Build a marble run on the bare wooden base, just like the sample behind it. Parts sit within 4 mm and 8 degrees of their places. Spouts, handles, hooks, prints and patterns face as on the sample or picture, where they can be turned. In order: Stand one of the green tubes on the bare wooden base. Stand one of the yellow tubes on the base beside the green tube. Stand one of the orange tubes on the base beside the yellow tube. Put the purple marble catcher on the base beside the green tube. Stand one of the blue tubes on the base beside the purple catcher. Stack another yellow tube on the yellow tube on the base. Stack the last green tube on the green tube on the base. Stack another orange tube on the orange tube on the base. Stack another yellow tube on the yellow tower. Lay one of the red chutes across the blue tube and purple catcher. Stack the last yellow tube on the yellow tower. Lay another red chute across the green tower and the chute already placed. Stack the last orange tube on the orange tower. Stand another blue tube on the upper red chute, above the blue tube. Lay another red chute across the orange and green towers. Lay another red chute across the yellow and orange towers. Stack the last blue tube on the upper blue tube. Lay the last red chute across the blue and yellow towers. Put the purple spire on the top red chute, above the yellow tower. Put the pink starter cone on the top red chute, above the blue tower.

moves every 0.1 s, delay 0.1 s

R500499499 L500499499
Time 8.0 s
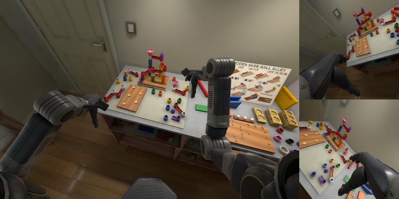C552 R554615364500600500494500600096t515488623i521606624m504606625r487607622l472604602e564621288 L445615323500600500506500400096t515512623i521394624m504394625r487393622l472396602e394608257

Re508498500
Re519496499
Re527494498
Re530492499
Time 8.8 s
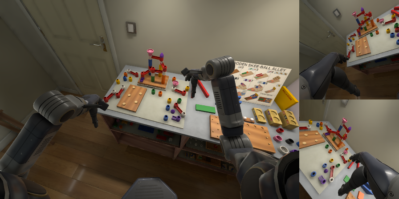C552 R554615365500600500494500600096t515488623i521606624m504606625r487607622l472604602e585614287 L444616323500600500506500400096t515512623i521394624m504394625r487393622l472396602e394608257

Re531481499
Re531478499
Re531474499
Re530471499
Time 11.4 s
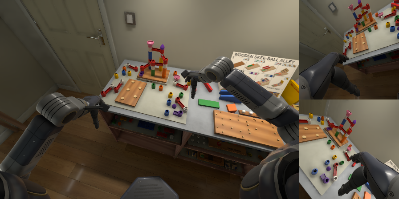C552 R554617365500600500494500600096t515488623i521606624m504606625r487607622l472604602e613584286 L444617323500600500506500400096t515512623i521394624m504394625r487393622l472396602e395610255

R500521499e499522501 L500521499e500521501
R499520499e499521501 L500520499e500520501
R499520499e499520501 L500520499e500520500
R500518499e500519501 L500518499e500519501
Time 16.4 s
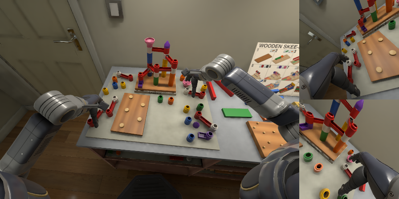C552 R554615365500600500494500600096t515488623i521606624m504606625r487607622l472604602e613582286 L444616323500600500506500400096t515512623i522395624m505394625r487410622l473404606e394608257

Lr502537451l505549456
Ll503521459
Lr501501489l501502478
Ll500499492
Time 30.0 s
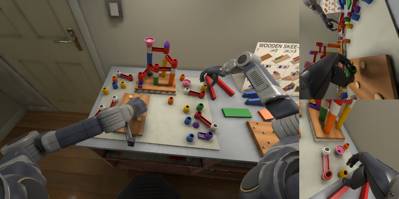C552 R585628385500600500445500583042t515518624i524575625m507575625r490540566l478539560e611584289 L484626334474586545414500450025t515472624i524431625m506432624r490459558l478459552e403602282

L512496503484502491500e504492512
L511498503484501491500e506495510
L511499503484501491500t503486496r500499499e507497509
L511500503484501491500
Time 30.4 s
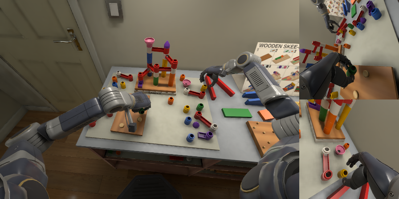C552 R585628385500600500445500583042t515518624i524575625m507575625r490540566l478539560e611584288 L491626335487596523412499452025t515471624i524431625m506432624r490458557l478458551e405599286

L511500503484501491500
L511501503485501491500
L510502504485501492500
L510502503484502492500
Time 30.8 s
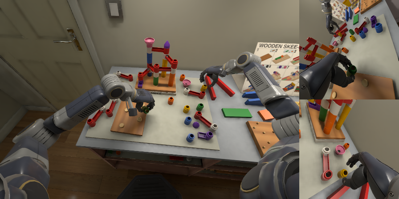C552 R585628385500600500445500583042t515518624i524575625m507575625r490540566l478539560e610584288 L496626336500600500412500453025t516472624i524431625m506433624r490457556l478458551e409600290

L510502503484502491500
L510503503484501491500
L510503503484501492500
L510503503484501492500
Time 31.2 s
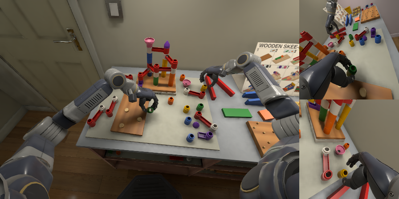C552 R585628385500600500445500583042t515518624i524575625m507575625r490540566l478539560e611584288 L501627337513596475410500456025t516472624i524431625m506433624r490457556l478458551e415601293

L511503504484501492500e515499510
L511504503484501493500e516498510
L511505503484501493500e519499510
L512506503484501492500
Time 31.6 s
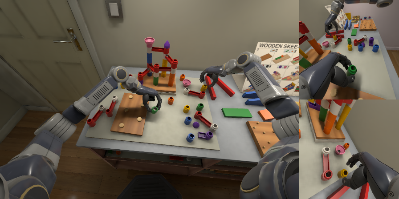C552 R585628385500600500445500583042t515518624i524575625m507575625r490540566l478539560e611584288 L507629338522585452410500457025t516472624i524431625m506433624r490457556l478458551e422601296

L513507503484501492500
L511508502486501494500
L508508502489501495500
L504506501493500496500
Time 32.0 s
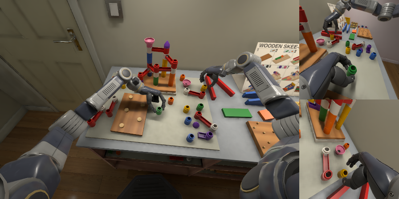C552 R585628385500600500445500583042t515518624i524575625m507575625r490540566l478539560e610584288 L512632339530569434409500459025t516472624i524431625m506433624r490457556l478458551e431601300

L501503499497500498500t501486496i498510498
L500501499499500500500
hold
hold
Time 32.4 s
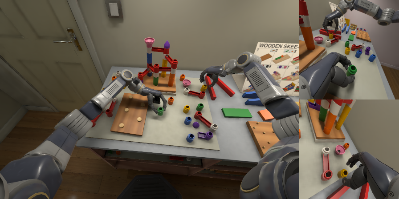C552 R585628385500600500445500583042t515518624i524575625m507575625r490540566l478539560e611584288 L514633339531565430409500459025t515472624i523431625m506433624r490457556l478458551e433601300

hold
L499503499
L499507499501500501500
L499510498
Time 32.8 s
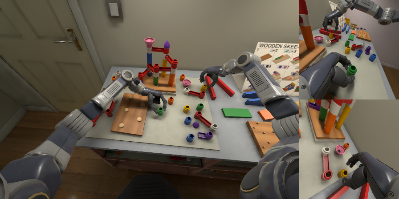C552 R585628385500600500445500583042t515518624i524575625m507575625r490540566l478539560e610584288 L514635339531565431409499459025t515472624i523431625m506433624r490457556l478458551e433602300

L499511498
L499509499501500501500
L499506499
hold
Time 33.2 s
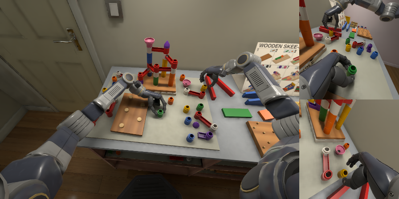C552 R585628385500600500445500583042t515518624i524575625m507575625r490540566l478539560e610584288 L513639339530566431409499459025t515472624i523431625m506433624r490457556l478458551e434603299

Lt501488497i500508498m500505499
Lt501491497i500507498m501503499
Lt500494499i500505499m500502500
Lt500498500i499501500m500501500
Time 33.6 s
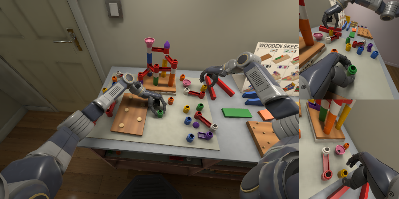C552 R585628385500600500445500583042t515518624i524575625m507575625r490540566l478539560e610584288 L513639339530566431409499459025t515472624i524431625m506432625r490457556l478458551e434603299

Lt500501500i499499500m499499500
L499500499t500502500i499497500m500498500
Lt500502500i500497500m500497500
hold
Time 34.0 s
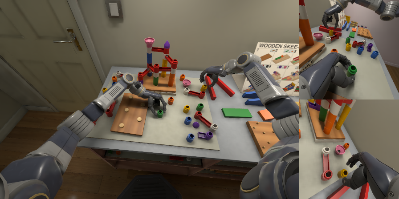C552 R585628385500600500445500583042t515518624i524575625m507575625r490540566l478539560e610584288 L513639339530566431409499459031t515475624i523428626m506430625r490457556l478458551e434603299

Lt500503500i501500500m500499500r500501502l500501502
Lr500501504l500501503
Lt500505500i500498500m500497500r500503505l501502506
Lr500501506l500501504
Ll500500503
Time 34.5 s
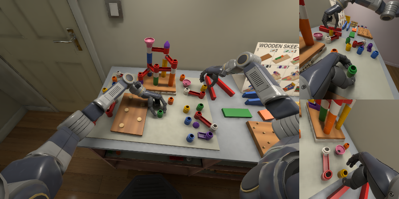C552 R585628385500600500445500583042t515518624i524575625m507575625r490540566l478539560e610584288 L513639339530566431409499459038t515479624i523426626m506427625r490460562l478460556e434603299

Lr500499503l500500502
Lt500503500i500498500m500498500r500500502
Lr500500502
Lm500498500l501500501
hold
L499498499
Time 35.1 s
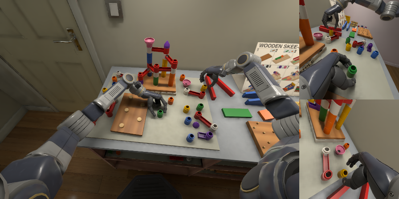C552 R585628385500600500445500583042t515518624i524575625m507575625r490540566l478539560e610584288 L513639339530566431409499459044t514482624i523424626m506424625r490459566l479460559e434603299

L499493499l500501501
L499487499
L499483499
L499482498
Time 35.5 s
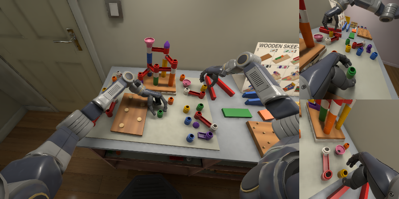C552 R585628385500600500445500583042t515518624i524575625m507575625r490540566l478539560e610584288 L513635339530566431409499459044t514483624i523424626m506424625r490460566l479461560e433602300

L499486499e497493504
L499491499
L499495499
hold
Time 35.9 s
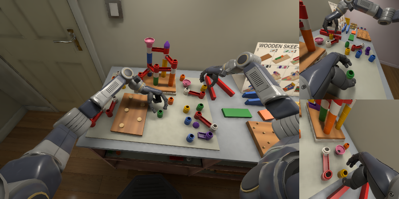C552 R585628385500600500445500583042t515518624i524575625m507575625r490540566l478539560e610584288 L513630339530566431409499459044t514483624i523424626m506424625r490460566l479461560e432600301

hold
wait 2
L500498497506499502500t501499500i500501500m500501500
L501497496512498505500
L500496495514497506500
